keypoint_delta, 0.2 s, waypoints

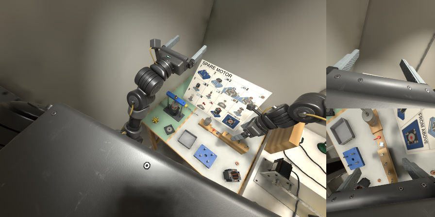R 397 603 233, -27 96 6, 75 17 63, 110. L 96 249 435, 68 -20 70, 71 -7 -70, 110. Base. Camera 750, 0 85 53, 100 0 0

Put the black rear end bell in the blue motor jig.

R524491504530523505539493499 L500499500 B500500500
